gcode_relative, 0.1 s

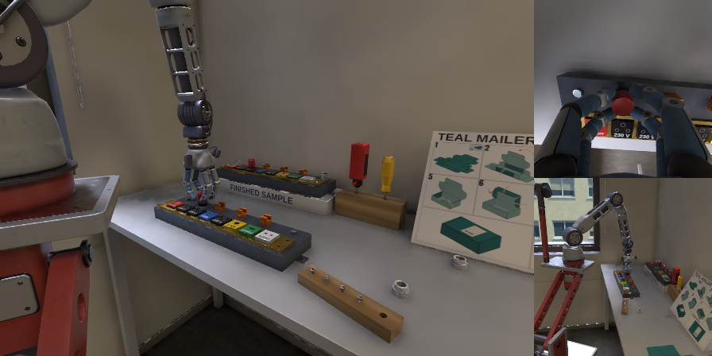R 569 -318 67, 0 -1 -100, -82 -58 0, 18, tips 18 -17 147, 18 17 147, -18 17 147, -18 -17 147. Camera -221 -188 324, 88 -39 -25, -41 -91 -1

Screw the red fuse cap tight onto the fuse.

G91 G1 X0.0 Y0.1 Z0.0 A0.2 B0.0 C12.1 S17.9
